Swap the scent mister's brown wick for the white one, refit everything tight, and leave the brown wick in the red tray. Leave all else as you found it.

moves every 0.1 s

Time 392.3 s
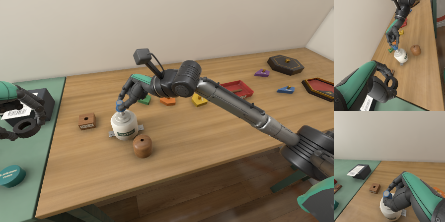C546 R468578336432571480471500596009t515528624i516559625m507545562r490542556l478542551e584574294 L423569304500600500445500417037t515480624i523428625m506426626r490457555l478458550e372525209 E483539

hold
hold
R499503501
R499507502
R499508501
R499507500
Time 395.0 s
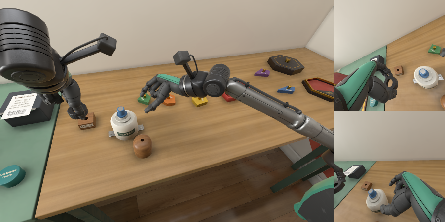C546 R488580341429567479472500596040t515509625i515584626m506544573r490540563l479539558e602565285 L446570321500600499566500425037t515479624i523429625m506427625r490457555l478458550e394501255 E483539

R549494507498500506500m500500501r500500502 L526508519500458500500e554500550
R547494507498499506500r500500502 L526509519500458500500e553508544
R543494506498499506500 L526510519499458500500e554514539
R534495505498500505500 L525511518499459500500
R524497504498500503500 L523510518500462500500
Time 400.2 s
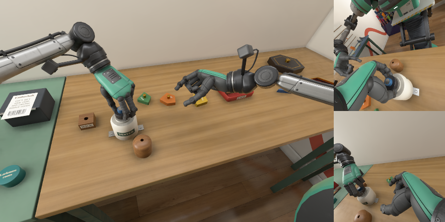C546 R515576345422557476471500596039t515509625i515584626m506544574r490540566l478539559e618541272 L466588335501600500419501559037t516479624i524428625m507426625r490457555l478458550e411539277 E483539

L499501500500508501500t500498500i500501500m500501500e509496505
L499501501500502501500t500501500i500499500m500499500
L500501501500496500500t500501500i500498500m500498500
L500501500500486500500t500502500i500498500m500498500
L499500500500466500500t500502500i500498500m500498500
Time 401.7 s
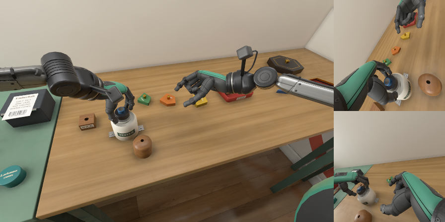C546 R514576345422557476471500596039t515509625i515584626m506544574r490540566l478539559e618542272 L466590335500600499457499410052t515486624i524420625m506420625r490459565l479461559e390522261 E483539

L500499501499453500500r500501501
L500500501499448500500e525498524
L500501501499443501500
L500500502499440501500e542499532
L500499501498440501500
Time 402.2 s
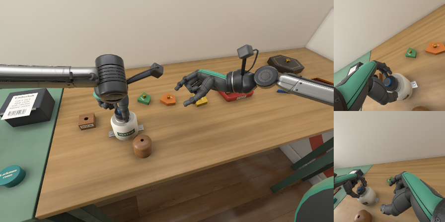C546 R515576345422557476471500596039t515509625i515584626m506544574r490540566l478539559e618541272 L466589336501600500550500413052t515486624i524420625m506420625r490460566l479461559e405520272 E483539

L500499500498440501500
L500501500498439501500e545514523
L499501499498439501500e545509519
L500501499497441500500t500498500i500502500m500501500e544495513
L501500499498457500500t500493500i500507500m500507500e534489507
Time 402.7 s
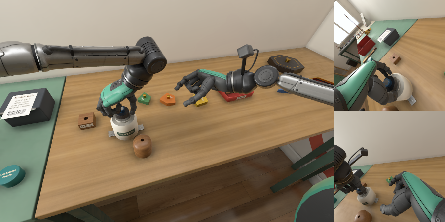C547 R515576345422557476471500596039t515509625i515584626m506544574r490540566l478539559e618541272 L465589335500600500600500504051t515486624i524420625m506420625r490460566l479461559e428523283 E483539

L501498499500476501500t500488500i500512500m500512500
L500499498500490500500t500499500i500502500m500502500e508495501
Lt500496500i499500500m500500499
L500500500499503500500t500490498i499501499m500502498r500500497l500500498
L500500500499508500500t501486497i499505499m500505498l501500497
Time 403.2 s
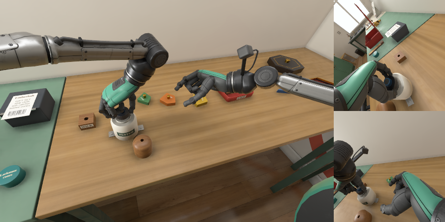C546 R515576345422557476471500596039t515509625i515584626m506544574r490540566l478539559e618541272 L466589336500600500597500523038t516480624i523427625m506426624r490460564l479461558e433521284 E483539

L500500500500525500500m500504499r500500497e488488495
L499500500501546499500t500486497i500506499m500507499r500500497l501499497
L499499499502557499500t500487498
L500499499502559500500r500500497l500500498
L500499499501560500500r499500497l500500498
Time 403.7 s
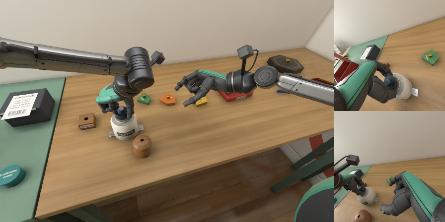C546 R515576345422557476471500596039t515509625i515584626m506544574r490540566l478539559e618541272 L466589336500600500580500441037t516480624i524428625m506427625r491460560l479460554e419514279 E483539

L500499499501560500500e455491475
L500499499501560499500t499486497r500499498l500499498e456495472
L500499499501560499500e458499470
L500499499502556499500
L500499499502550499500r499499499l500499499e473504478
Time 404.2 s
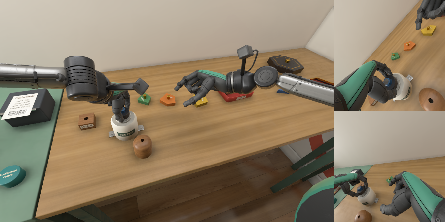C546 R515576345422557476471500596039t515509625i515584626m506544574r490540566l478539559e618541272 L466589335499600499497499400037t516479624i524428625m506427625r491459557l479459552e398512265 E483539

L500499499501545499500
L500498500501540499500
L499498500502537498500i499506499r500498499
L499498501502535499500
L499498501501537500500e492541501
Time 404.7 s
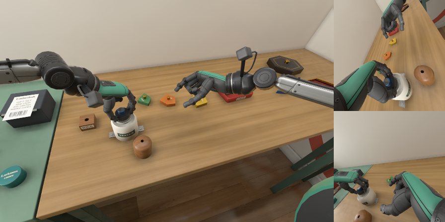C546 R514577345422557476471500596039t515509625i515584626m506544574r490540566l478539559e618542272 L466590335499600500426499433037t516479624i524427625m506426625r490457556l478458551e391518261 E483539

L499498501501540500500e497555506
L498498501501543499500e507551512
L498499502501550500500
L499499501501556500500
L499499501501559500500
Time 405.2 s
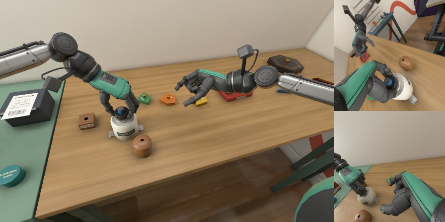C546 R515576345422557476471500596039t515509625i515584626m506544574r490540566l478539559e618541272 L466590335500600500401500516037t516478624i524427625m506426625r490457556l478458551e398538269 E483539

L499499501501557500500e549500534
L500499501500540500500
L500499500500521501500t499491498i499505499m500506498
L500499500500509501500t500497500i500502500m500502500
Lt500501500i500499500m500499500
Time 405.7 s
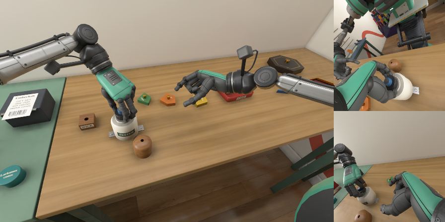C546 R514576345422557476471500596039t515509625i515584626m506544574r490540566l478539559e618542272 L466590335501600500422500562038t517480624i524427625m506426626r490457556l478458551e413539278 E483539

Lt500501500
Lt500502500i500498500m500498500
Lt499502500i500498500m500498500
Lt499506500i500495500m500495500r500501501l500501501
Lr500500503l500501504
Lt499504500r500501504l500501503
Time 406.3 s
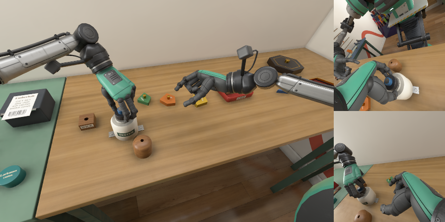C546 R514576345422557476471500596039t515509625i515584626m506544574r490540566l478539559e618542272 L466589335500600500422500562050t516485624i524421625m506420626r490458557l478459553e414539279 E483539

L500500499r500503504l501501506
Lr500502505
Lr500500504l501501504
Lr500499503
Lr500500502
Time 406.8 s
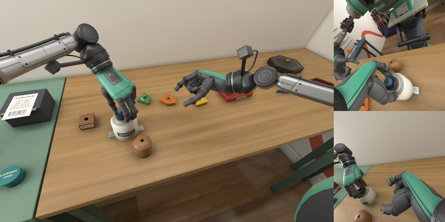C546 R514576345422557476471500596039t515509625i515584626m506544574r490540566l478539559e618542272 L466590335500600500422500562052t515487624i524420625m506419626r490459564l479461559e414539278 E483539

hold
L500499499500498500500r500501501
L500499499500495500500
L500500500500481500500r500500501
L500500500499460500500e463500478
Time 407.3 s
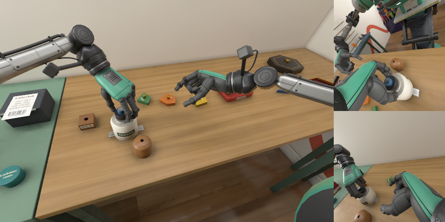C546 R514576345422557476471500596039t515509625i515584626m506544574r490540566l478539559e618541272 L466590335499600500411499545052t515487624i524420625m506419626r490460566l479461559e410539277 E483539

L499499499499445500500
L499498499500441499500
L501498499500444499500e465483469
L502498499500451499500
L502499499500456499500e486473484
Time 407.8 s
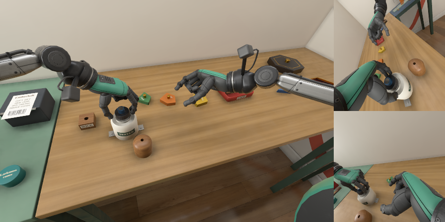C546 R515576345422557476471500596039t515509625i515584626m506544574r490540566l478539559e618541272 L466589335499600500413499451052t515487624i524420625m506419626r490460566l479461559e391533262 E483539

L502500500500459499500
L501499500499460499500e499474496
L501500499499461499500
L500500500499459500500e507486506
L500500501499456500500
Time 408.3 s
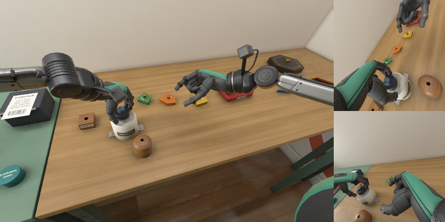C546 R515576345422557476471500596039t515509625i515584626m506544574r490540566l478539559e618541272 L466590335500600499462499408052t515487624i524420625m506419626r490460566l479461559e391522261 E483539

L500499501499452500500e520494519
L501499501499446500500
L500500502499442501500e539498532
L500501501498440501500
L500500501498440501500e546506530
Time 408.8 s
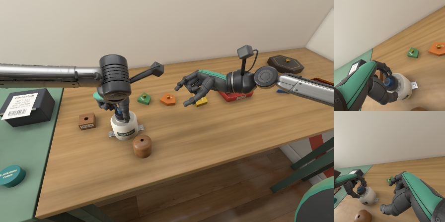C546 R514576345422557476471500596039t515509625i515584626m506544574r490540566l478539559e618541272 L466589335501600500564500423052t515487624i524420625m506419626r490460566l479461559e406521273 E483539

L499500500498439501500
L499500500498439501500
L500501499498440501500e545506517
L501501498498445500500t500497500i500503500m500504500e542494512
L501499499499462500500t500491500i500509500m500510500e528492506
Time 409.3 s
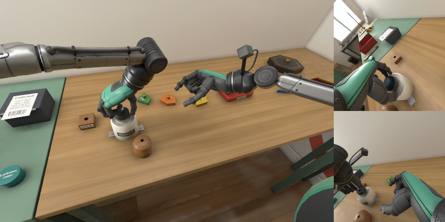C546 R514576345422557476471500596039t515509625i515584626m506544574r490540566l478539559e618541272 L466589335500600501599500516049t516485624i524422625m506422626r490460566l479461559e428524283 E483539

L500499499499481500500t500488500i500512500m500512500
L499500499499493500500t500498500i500501500m500501499e506497501
Lt500494499i499500500m500501499r500500499l500500499
L500500500500504500500t501488498i499502499m500503498r500500497l500500497
L500499500500513500500t501486497i499505499m500506498
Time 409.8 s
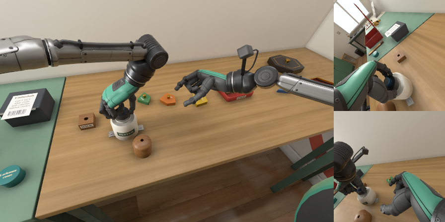C546 R515576345422557476471500596039t515509625i515584626m506544574r490540566l478539559e618541272 L466589335500600500597500525039t515480624i524427625m506427625r490460565l479461558e432522284 E483539

L500499500501532500500t501485497i499508498m500508498r500500497l501499497e485484494
L500499500501550500500r500500497l501499498
L500499499501558500500r500500497l501499498
L500499499501559499500r500500497l500500498
L500499499501559499500t500486497r500500497l500500498
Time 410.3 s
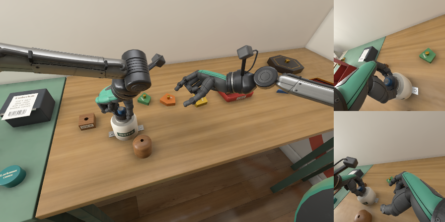C546 R514576345422557476471500596039t515509625i515584626m506544574r490540566l478539559e618542272 L466590336500600500583500444037t516480624i523427625m506427625r490460560l479460554e417515278 E483539

L501499499501560499500e455494474
L501498499502560499500t499486497r500499498l500499498
L501498498502558499500e460499470
L501498498502553499500
L501498498501548499500r499499499l500499499
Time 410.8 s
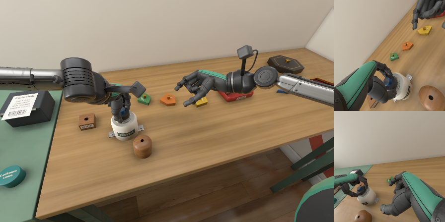C546 R515576345422557476471500596039t515509625i515584626m506544574r490540566l478539559e618541272 L466590335499600499483499401037t514479624i524427625m506426625r491459557l479459552e397514264 E483539

L500498499501544499500
L500497499501539499500
L500497500501535499500t502488498m500509497r500499499
L500497500501535499500
L500497500501537499500e495542503
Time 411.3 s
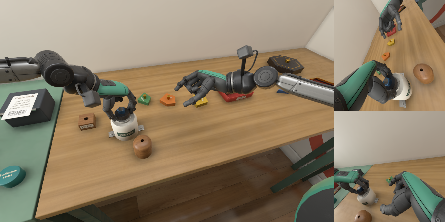C546 R515576345422557476471500596039t515509625i515584626m506544574r490540566l478539559e618541272 L466590335499600500423499436038t515479624i524427625m506427625r490458556l478458551e391520260 E483539

L499497500501540499500e499553505
L498498500501543499500
L498498500501550500500
L499498500501556500500
L499499500501559500500
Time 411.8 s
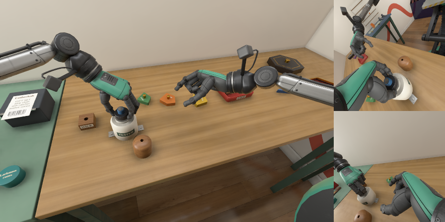C546 R514576345422557476471500596039t515509625i515584626m506544574r490540566l478539559e618541272 L466590335499600499400500510037t515479624i524427625m506427625r490458556l478458551e399539269 E483539

L499499500501554500500
L499498499501536500500
L500498499501518500500t500492499i500505500m500506499
L499498499500507500500t500498500i500501500m500501500
L499498499500501500500t500501500i500499500m500499500
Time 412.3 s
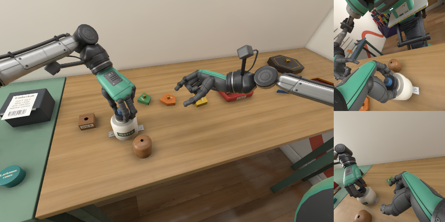C546 R515576345422557476471500596039t515509625i515584626m506544574r490540566l478539559e618541272 L466590335500600500422500562039t515480624i524426625m506426626r490458556l478458551e413540278 E483539

L499499499500496501500t500501500i500498500m500498500e496496499
L500499500500486501500t500501500i500498500e486497493
L500500500500466500500t501502500i500497500m500498500
L500500499499449500500t501506500i500495500m500495500r500501502l500501501e455500470
L499499499499442499500t500505500r500503503l501503503
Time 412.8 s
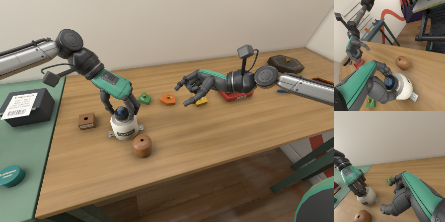C546 R515576345422557476471500596039t515509625i515584626m506544574r490540566l478539559e618541272 L466590335499600500401499511049t516485625i524421625m506421626r490459557l478459552e402539271 E483539

L500499499500442499500r500501506l500501504e462487467
L502499499500448499500r500501504l500501503e472478473
L502498499500454499500r500500503l500499504
L502500499500458499500r500500502
L501500500500461499500r500500502e497475495
